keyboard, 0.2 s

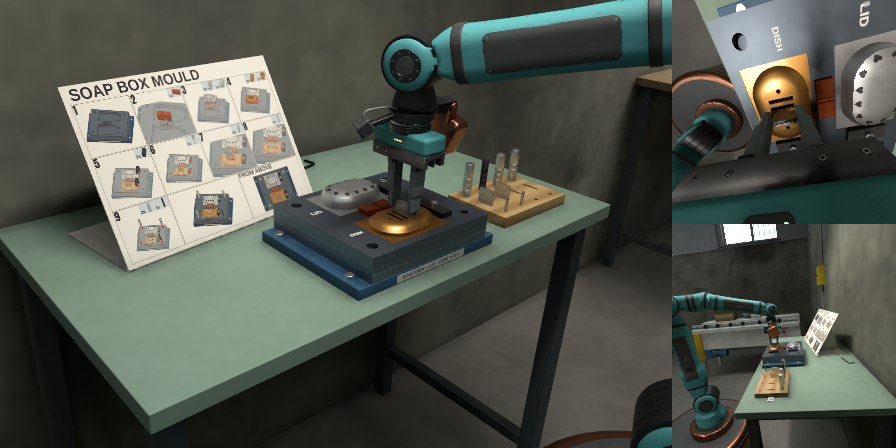R 123 408 973, 0 100 0, -65 0 76, 33. Camera 1332, 1 42 91, 100 -3 0

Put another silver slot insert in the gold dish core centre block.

> f7 s1 x32
